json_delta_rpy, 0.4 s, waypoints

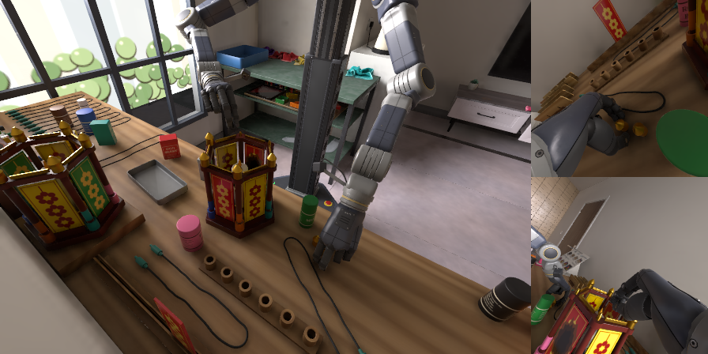R 577 -26 1012, 47 58 -66, 53 42 74, 0, tips 15 43 124, 24 51 126, 6 53 125, -10 41 60, -21 40 54. L 664 286 794, 0 0 -100, -100 8 -1, 28, tips 16 -28 123, 23 -69 125, 6 -72 125, -10 -40 64, -21 -39 59. Base. Camera 1040 301 1307, -69 -34 -64, -47 88 4

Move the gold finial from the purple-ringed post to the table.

{"right": {"position": {"x": 0.0, "y": -0.3, "z": -0.4}, "thumb": {"thumb_x": 1.0, "thumb_y": 4.1, "thumb_z": -1.2}, "index": {"index_x": -1.1, "index_y": -3.1, "index_z": -0.9}, "middle": {"middle_x": 0.0, "middle_y": -1.3, "middle_z": -0.5}, "ring": {"ring_x": -0.2, "ring_y": 0.3, "ring_z": 0.0}, "little": {"little_x": 0.4, "little_y": -0.5, "little_z": 0.2}}, "left": {"position": {"x": -1.1, "y": -0.1, "z": 46.4}, "rotation": {"roll": 0.1, "pitch": 0.2, "yaw": 0.0}, "grip": 0.41, "thumb": {"thumb_x": -0.4, "thumb_y": 8.5, "thumb_z": 1.2}, "index": {"index_x": 0.1, "index_y": -4.2, "index_z": 0.8}, "middle": {"middle_x": 0.0, "middle_y": -1.5, "middle_z": 0.6}, "ring": {"ring_x": -0.1, "ring_y": -0.3, "ring_z": 0.3}, "little": {"little_x": 0.1, "little_y": -0.1, "little_z": 0.2}}, "base": {"forward": 0.1, "left": 0.2, "turn_left": 0.0}}
